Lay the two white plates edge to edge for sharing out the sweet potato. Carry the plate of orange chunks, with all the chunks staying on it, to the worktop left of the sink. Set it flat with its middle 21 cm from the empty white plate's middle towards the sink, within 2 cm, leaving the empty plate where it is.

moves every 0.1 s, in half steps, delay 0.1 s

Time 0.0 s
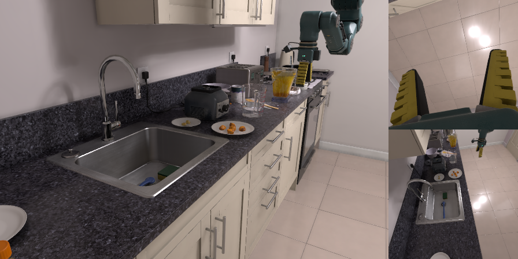C519 R607550538500600500551500586092e660515586

hold
B500501498
B500503493
B500505486
B500508478
B500511470
B499514464
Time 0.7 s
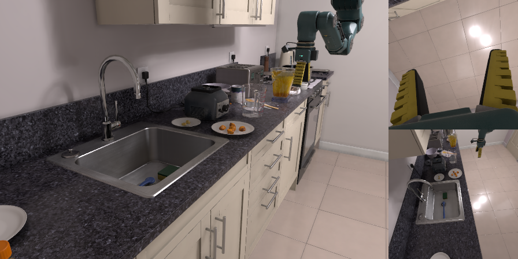C519 R603550538500600500556500583092e658515583

B499517457
B499520451
B497522445
B495525440
B494528435
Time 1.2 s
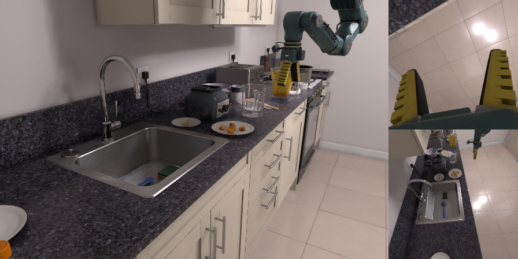C519 R590550540500600499570500572092e652515574

B492530430
B490531426
B488533423
B485535420
B482535418
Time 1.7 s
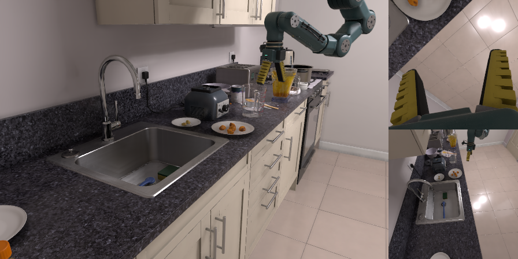C519 R573550544500600500586500550092e641515559

B479534417
B477534416
B475533415
B473530415
B472528417
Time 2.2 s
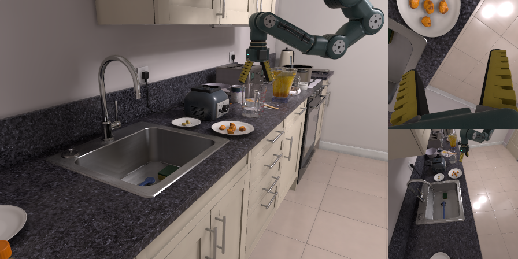C519 R560550549500600500598500521092e630515541

B471526419
B470522421
B471519424
B472517427
B473514431
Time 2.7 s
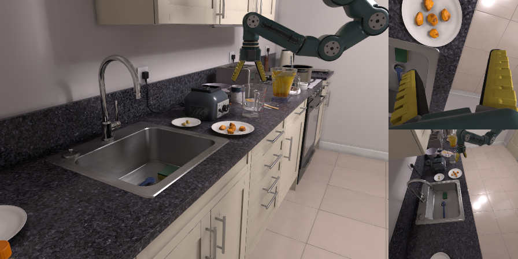C519 R554550554500600500600500491092e620515526

B475511436
B477509442
B479507447
B482505453
B484504459
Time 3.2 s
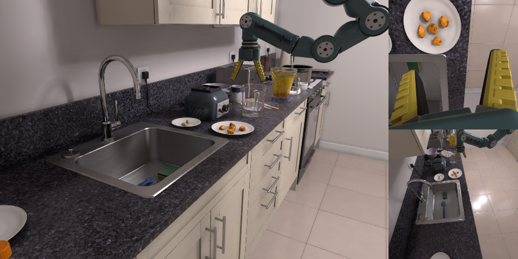C519 R555550557500600500595500469092e613515515

B487503466
B490502473
B493501480
B495500487
hold
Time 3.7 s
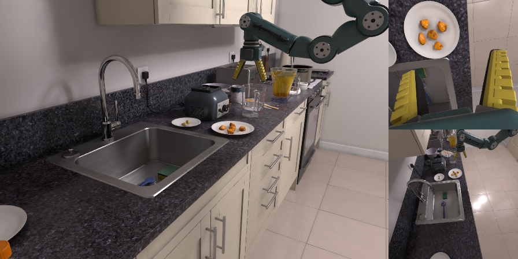C519 R557550558500600500591500459092e611515511

hold
hold
hold
R504524498504502509500
R510550498510504518500
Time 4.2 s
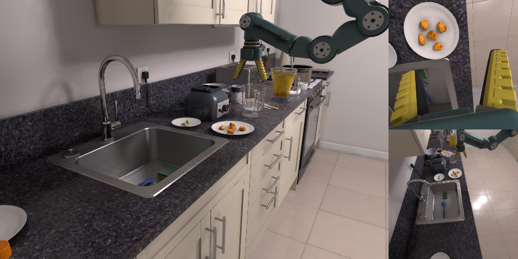C519 R557550558499600501591502458092e613516510

R518572496514504522500
R516580497516506526500
R519586494515506528500
R519584494516506530500
R520584496518506531500
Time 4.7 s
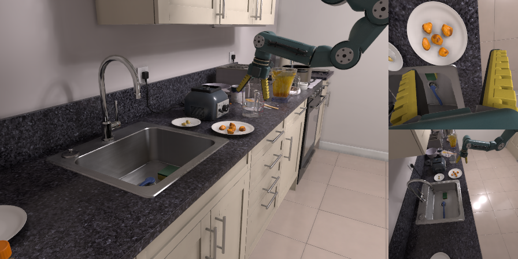C519 R561570557477596513586526456092e632520498

R518584496518506531500
R518586496516506530500
R518582496516506530500
R515568495515506524500
R512548497510504518500
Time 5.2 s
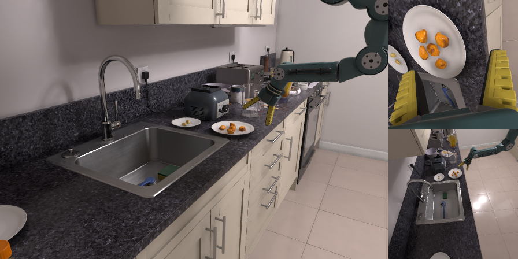C519 R566591556455585526574552457092e644522491

R504526500505502511500
Re516538491
Re516536493
Re515536494
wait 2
R500514500
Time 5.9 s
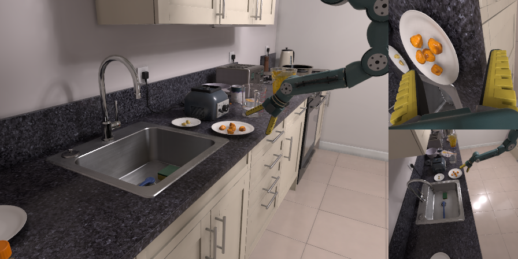C519 R567597556449580531568560458092e646522489

R499530498
R501548497
R502560499
R502562499
R500554500
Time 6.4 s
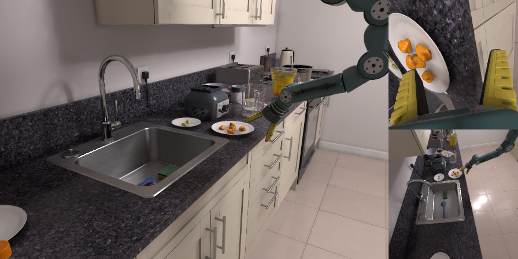C519 R567609556449580531568560458092e643527491

R502538499
R502524499
R507512495
R514506492
R524502485503500501500
